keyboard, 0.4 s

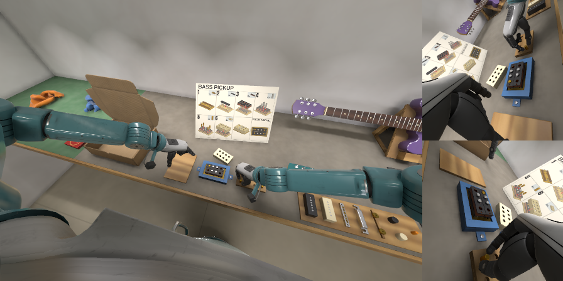R 135 601 269, 0 100 0, -49 0 87, 6, tips 15 31 124, 16 61 126, 7 44 74. L -127 521 327, 0 100 1, -87 0 -49, 68, tips 15 10 124, 15 -103 125, 6 -43 74. Base. Head 16 50. Camera 1454, 0 77 64, 100 0 0

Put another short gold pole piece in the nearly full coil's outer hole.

R> f1 x6 thumb -1 4 0 index 1 -7 0
